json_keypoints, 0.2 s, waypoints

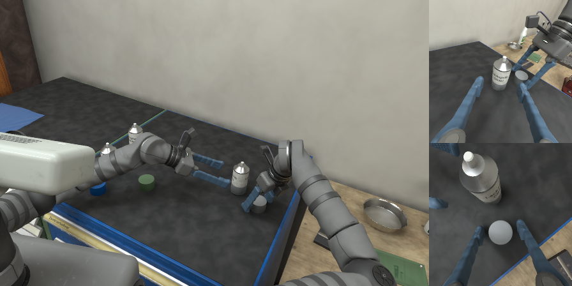R 576 -357 1013, 26 22 -94, 65 -76 0, 78. L 616 -227 1071, 31 -84 -44, -94 -34 0, 82. Camera -171 -281 1686, 84 9 -54, 16 -98 8
{"right": {"points": [544.9, -383.6, 1125.9, 543.7, -319.8, 1012.9, 607.4, -394.8, 1012.8]}, "left": {"points": [578.5, -126.0, 1124.1, 567.8, -244.5, 1071.0, 663.4, -209.4, 1071.0]}}

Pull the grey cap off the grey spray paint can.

{"right": {"points": [544.9, -383.5, 1126.0, 543.0, -318.9, 1013.0, 608.2, -395.7, 1013.0]}, "left": {"points": [578.8, -125.9, 1124.2, 568.0, -244.5, 1071.2, 663.6, -209.4, 1071.2]}}
